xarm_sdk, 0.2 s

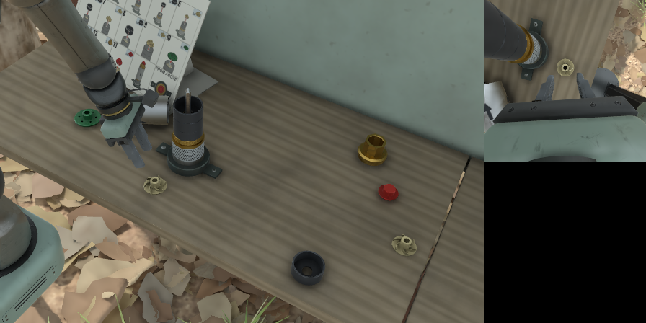R 373 -95 98, 12 -33 -94, -94 -34 0, 44. Base. Camera -305 -671 967, 63 31 -71, 50 -87 6
arm.set_servo_cartesian([372.9, -95.3, 98.0, 180.0, -20.3, -69.9])
arm.set_gripper_position(337)
base.move(0.0, 0.0, 0.0)

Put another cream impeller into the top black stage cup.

arm.set_servo_cartesian([374.4, -98.4, 86.5, 180.0, -20.1, -67.6])
